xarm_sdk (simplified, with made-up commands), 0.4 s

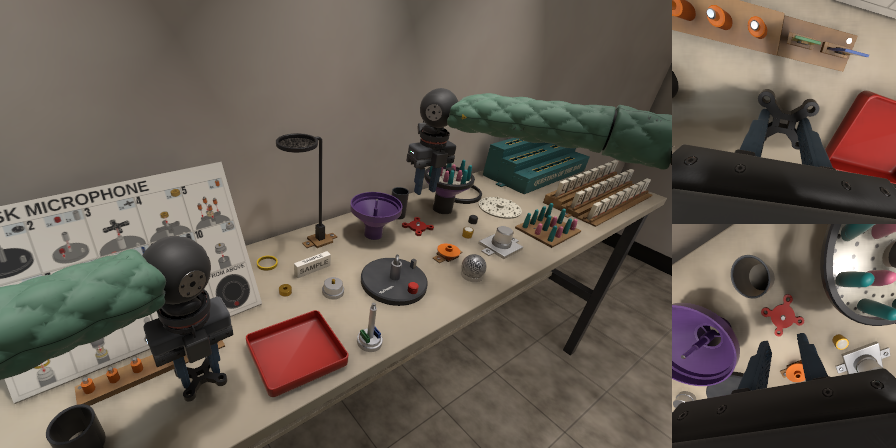R 897 -253 125, 0 0 -100, 6 -100 0, 33. L 548 334 46, 0 0 -100, 26 -97 0, 35. Camera 104 273 587, 80 -28 -54, -31 -95 4
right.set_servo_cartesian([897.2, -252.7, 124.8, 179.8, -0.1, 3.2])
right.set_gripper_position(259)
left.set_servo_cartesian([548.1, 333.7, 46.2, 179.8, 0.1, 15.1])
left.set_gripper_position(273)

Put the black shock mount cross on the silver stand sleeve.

right.set_servo_cartesian([897.8, -253.9, 123.6, 179.8, -0.1, 3.2])
left.set_servo_cartesian([587.9, 226.6, 117.5, 180.2, 0.2, 16.1])
left.set_gripper_position(2)
